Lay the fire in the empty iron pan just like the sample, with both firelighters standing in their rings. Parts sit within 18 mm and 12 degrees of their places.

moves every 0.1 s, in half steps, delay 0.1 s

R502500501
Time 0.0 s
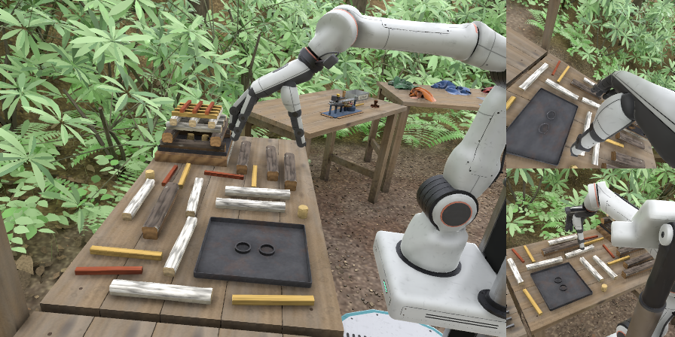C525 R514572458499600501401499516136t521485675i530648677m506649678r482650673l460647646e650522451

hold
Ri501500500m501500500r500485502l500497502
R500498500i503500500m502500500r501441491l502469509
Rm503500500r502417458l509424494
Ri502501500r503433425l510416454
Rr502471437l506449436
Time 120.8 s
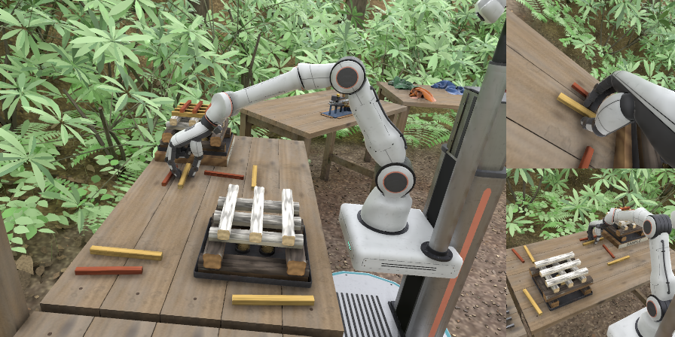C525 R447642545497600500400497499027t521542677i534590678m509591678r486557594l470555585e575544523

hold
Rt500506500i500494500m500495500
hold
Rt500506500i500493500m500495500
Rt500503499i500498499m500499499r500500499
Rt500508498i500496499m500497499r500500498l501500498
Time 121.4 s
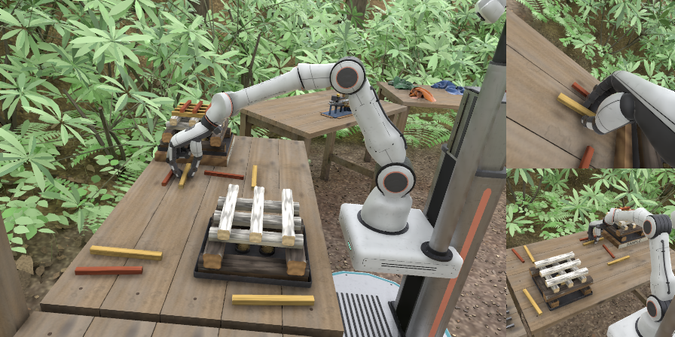C525 R447642545497600500400497499018t521546677i534585678m509586678r486557594l469555585e575544523

Rt501513496i499494498m500495498r500500496l501501496
Rt501515496i499493498m499493498r500500496
Rr500500496l501501496
R503492497i499493498r500500496l501501496
R505476494500496500500r500500496
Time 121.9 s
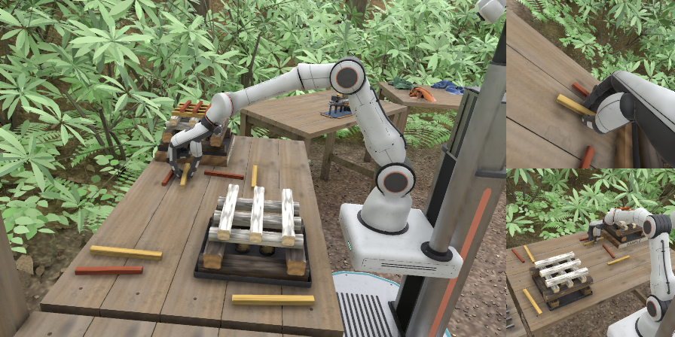C525 R447642545497600500400497499012t521549676i534582678m509584677r486557589l470557581e575544523

R517458480500488500500r500501496l500501497
R533450460499480502500t502512496r500501496l500501497
R546452442499472502500
R549454434500466500500i498494498r499501496l500501497
R552454431498464499500
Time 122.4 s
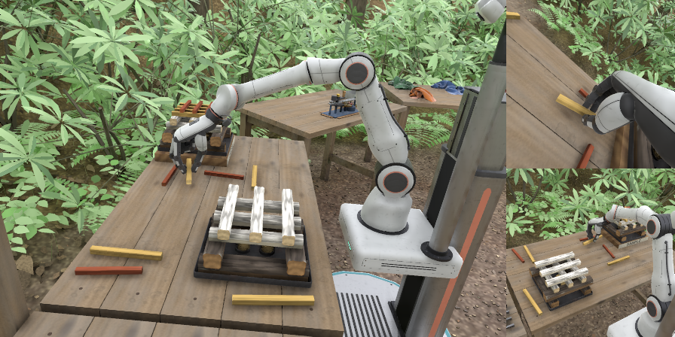C525 R453633537496600500401496486012t521549676i534582678m508584678r486558583l470558575e582539520

R555454431498464499500
R555456431497464497500i499493498r500502499l500500499
R553458430497464497500
R553460430497462497500
R555460431498462499500r499502499
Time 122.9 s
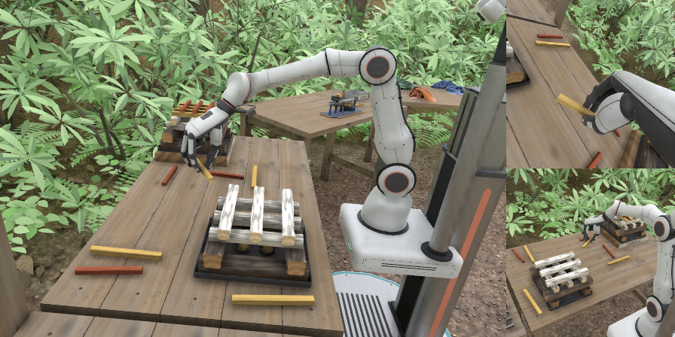C525 R467622518496600499411496454012t521549676i533582678m508583677r486560580l469559573e594534516

R555462431498464496500
R555464431498464496500
R553464433497464497500
R555464431497464497500
R553466433498464499500
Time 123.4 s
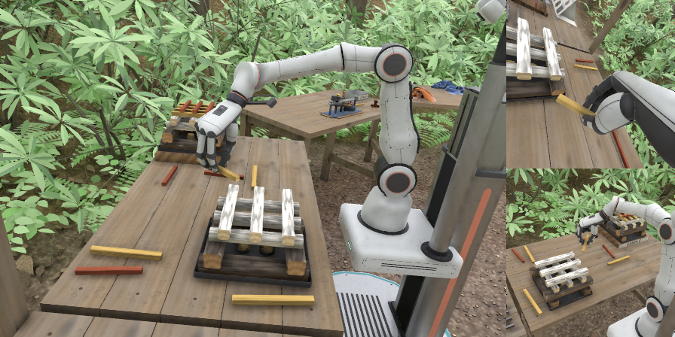C525 R480613501497600498429497429012t521549676i533582678m508583677r485561579l469559572e603531512

R553468433498464499500
R553468433498464496500
R555472431498464496500
R553474430498464496500
R555476431498462499500
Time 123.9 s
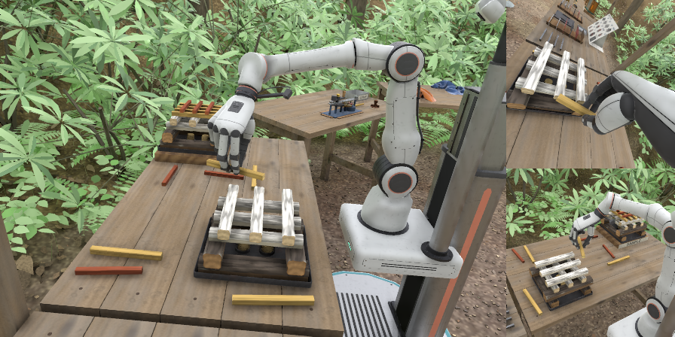C525 R496604481498600498459497409012t521549676i533582678m508583677r485561579l469559572e608530510

R552480434498464499500
R548488439498468496500
R542498446498472496500t500512497m500494497
R534512456498476499500
R526522469498484499500
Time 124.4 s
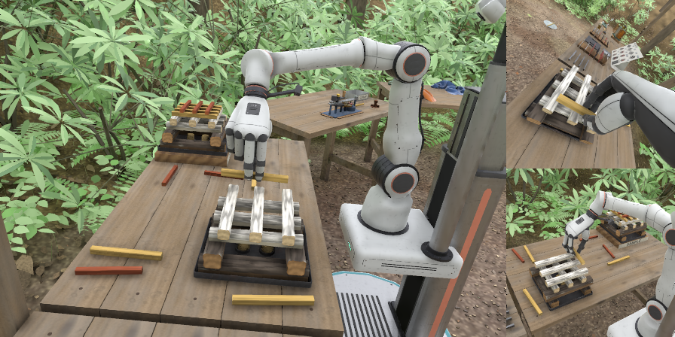C525 R509600464499600497490497401012t521549676i533582678m508583677r485561579l469559572e610530508

R513530485
R504530498498498499500
R502522501
R500512503498500499500t501511497i499495498m500495498
hold
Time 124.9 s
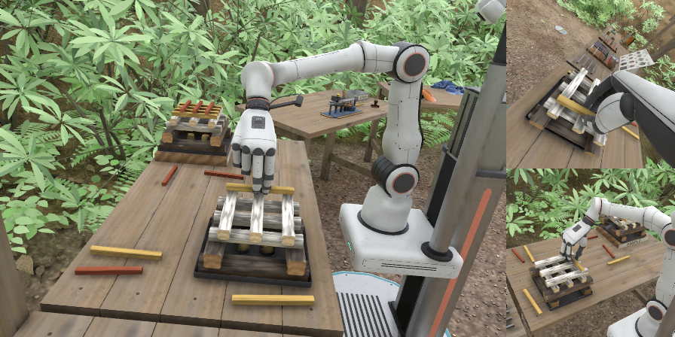C525 R512607459499600497498497400012t521549677i533582678m509583677r485561579l469559572e609530507

R502500501
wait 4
R500498503
hold
hold
hold
R502500501t501506499i500497499m500497499
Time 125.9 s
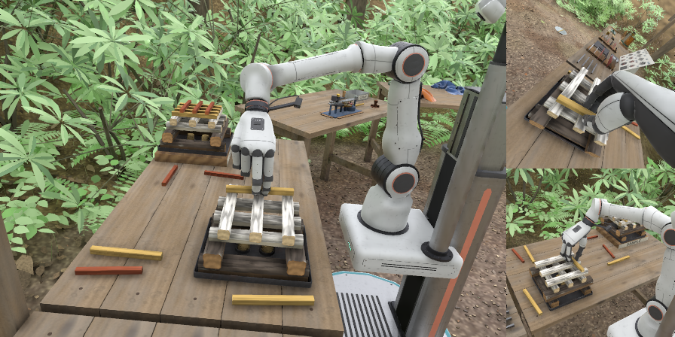C525 R512608460500600496497496400012t521549677i533582678m509583677r485561579l469559572e609530507

R502502501t500499500i500499500m500499500
R502500501i500501500m500501500
R502492501t500499500i500502500m500502500
R500474503t500499500i500503500m500503500
R502460507500502500500t500498500i500503500m500503500
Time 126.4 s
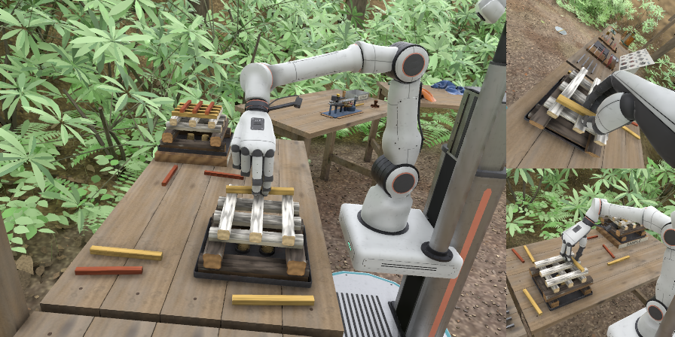C525 R512607460500600496497496400017t521547677i534584678m509585678r485561579l469559572e609530507

R503464528500514500500t500495500i500506500m500505500r500497504l501498503
R501476552503526500500t500496500r501496505l501496505
R501492568503534500500r500498508l501498507
R501504574503538500500r500499506l501499505
R503512575504538498500
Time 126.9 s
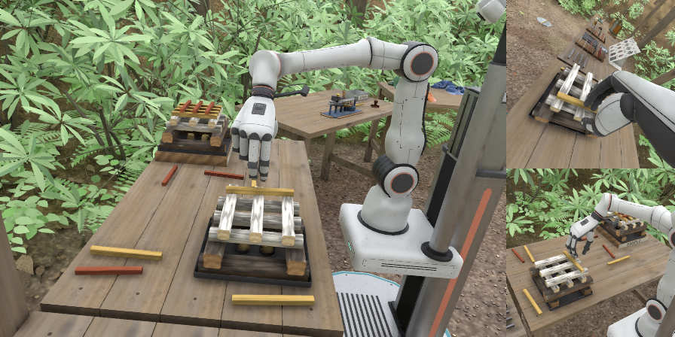C525 R512601469500600497481497402027t521542677i534590678m509590678r486557585l469556578e616529509

R501514574504536498500r500500503l501500502
R500518575506536499500r500500503l501500502
R500520575506538499500r500500503l501500503
R500522575504538498500r500500503
R500522575504538498500l500500502
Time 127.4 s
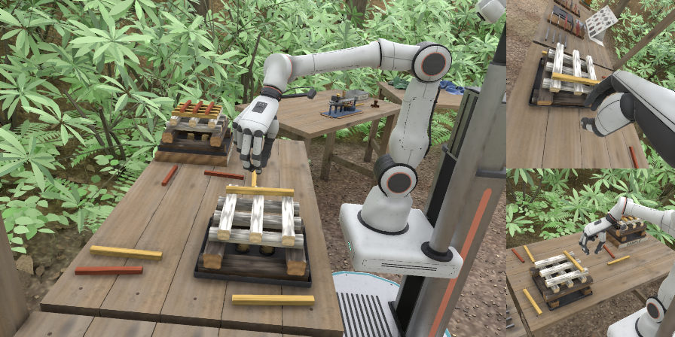C525 R511606491501600500444500417027t521542677i534590678m509590678r486557592l470555583e625529509

R500524575506538499500
R500526575506538499500
R500528575504538498500
R500528575504536498500
R500528575504536498500
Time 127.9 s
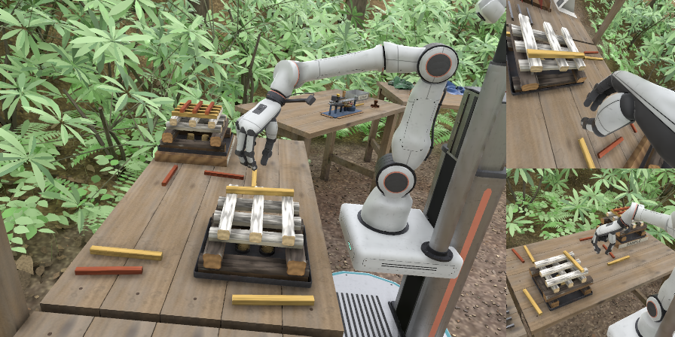C525 R511612510503600500421503439027t521542677i534590678m509590678r486557593l469555584e630529507

R500530575504538498500
R501532574504538498500
R500532572504538498500
R498534574504536498500
R498538574504536498500
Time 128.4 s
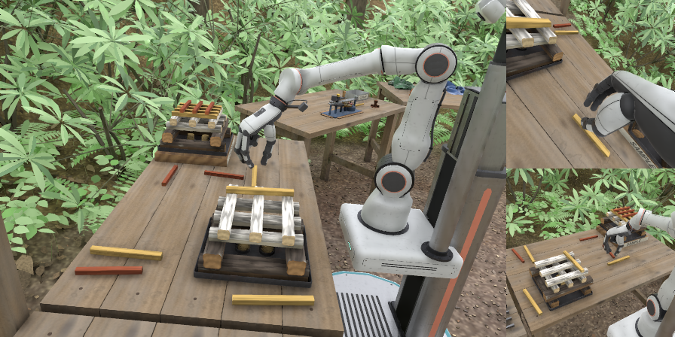C525 R511622532506600500404505474027t521542677i534590678m509590678r486557593l469555584e630529506

R499538570504534498500
R500538562503532497500
R501536545503522497500
R500530528504514498500
R500518516
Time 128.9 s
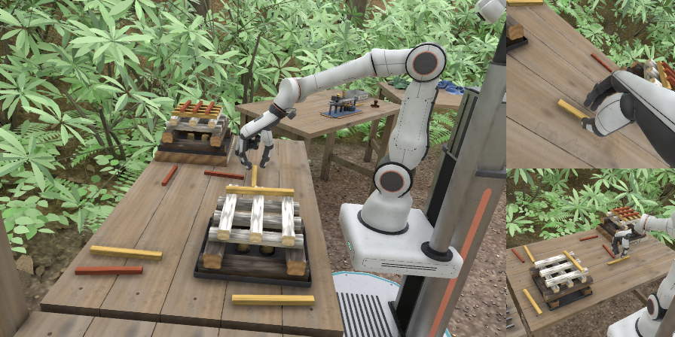C525 R511632548508600498400508500027t521542677i534590678m509590678r486557593l469555584e624529508

R499506504
R501500498502500501500
hold
R500502500
R500516500
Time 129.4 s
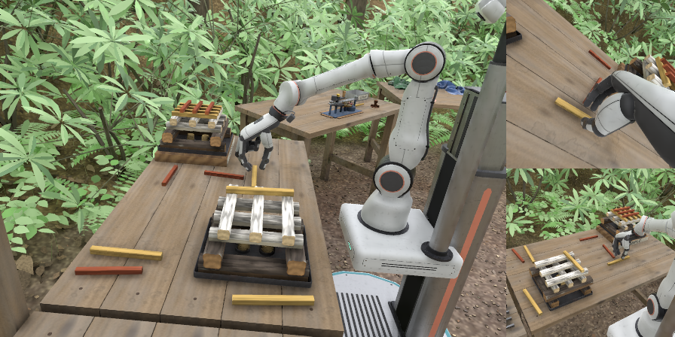C525 R511633549508600500400508502027t521542677i534590678m509590678r486557593l469555584e624529508

R500532500
R501536498
R500534500
R500524500502500501500
R501518498
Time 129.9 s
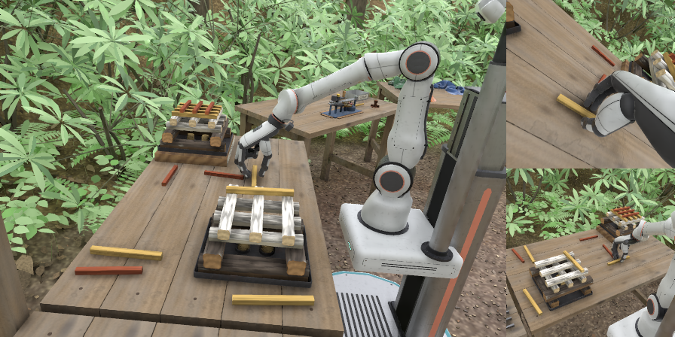C525 R511641549508600500400508502027t521542677i534590678m509590678r486557593l469555585e620529510

R503508500
R503504500i500501500
hold
hold
Rt501506500i500497501m500496501
hold
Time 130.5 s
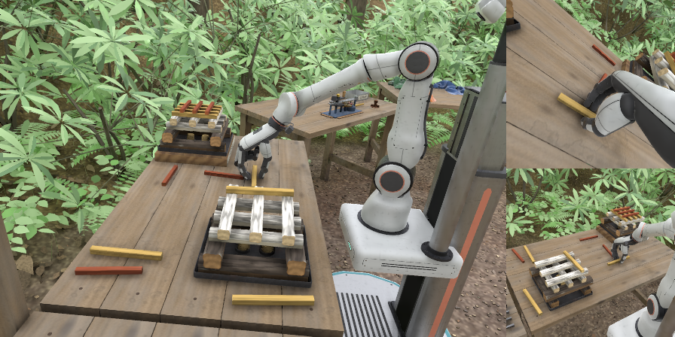C525 R510642549507600500400507502027t521542677i533590678m509590678r486557593l469555585e620529510

Rt500506500i500496500m500495500
Rt500502499m500498499
Rt500505499i500496499m500497499r500500499l501500499
Rt501509497i499494498m500495498r500500496l501501497
Rt501514496i499493498m499493497l501501496
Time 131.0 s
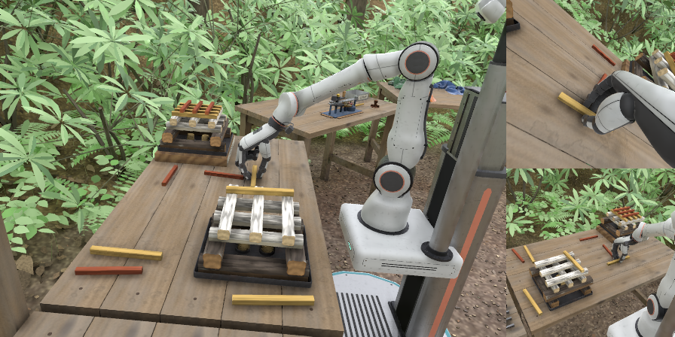C525 R510642549507600500400507503016t521549676i534586678m509585678r486557593l470555584e620529510

Rr500500496l501501496
R503494497t501511497r500500496l501501496
R502476494501496498500m500494498r500501496
R501456477500488500500r500501496l500501497
R498446452500478500500r500501496l500501497
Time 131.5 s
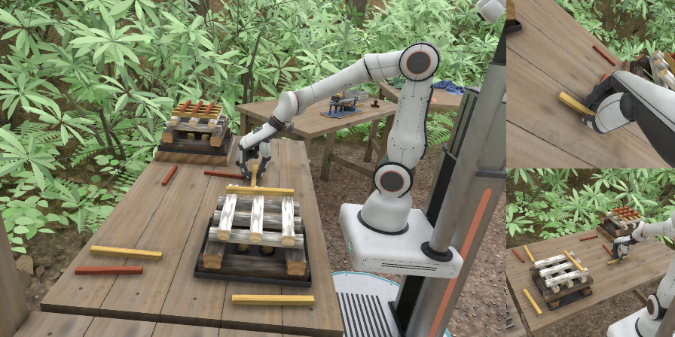C525 R511641548507600500400507501013t521551676i533585678m508584677r486558586l470557578e621529510

R499446432500470500500
R501444420498466499500r500501496l500501497
R501444418498464499500
R499446416498462499500
R499450416497462500500r499502498l500501499
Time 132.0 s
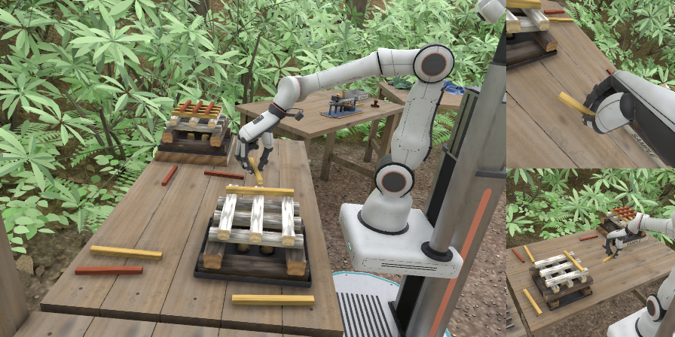C525 R511626530507600503404508475013t521551676i533585678m509584678r486559581l469559573e629529507

R502450416496464499500
R501452418496464499500
R501454415497462497500
R499456416498462499500
R501458418497464500500
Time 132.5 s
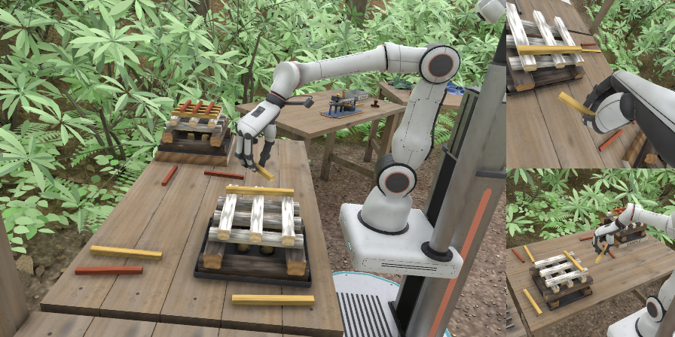C525 R511613508506600506418508443013t521551676i533585678m509584678r486561579l469560572e631529507

R501458418496464499500
R501460415496462499500
R499464416496462499500
R499466416497464500500
R501468418497464500500
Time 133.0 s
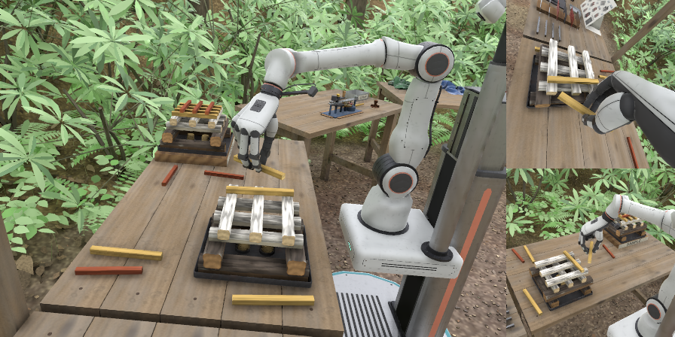C525 R511603485504600507442508419013t521551676i533585678m509584678r486561579l469560572e626529509

R502470416498462499500
R502476416497462497500
R501484418496464499500
R501492420497464500500
R500504428497468500500
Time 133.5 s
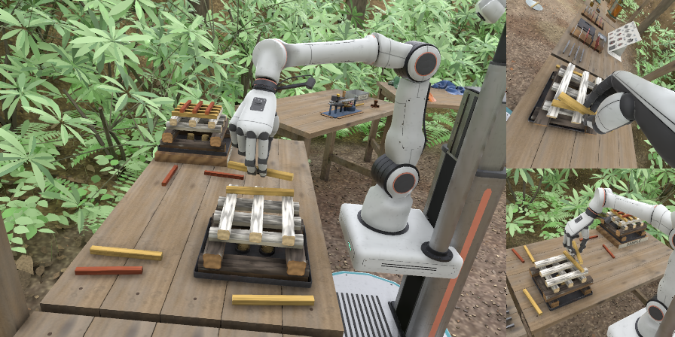C525 R511596463502600508473509404013t521551676i533585678m509584678r486561579l469560572e615529508

R501522439497474500500
R500540456498480499500
R502544476498488499500
R502540491
R502532501
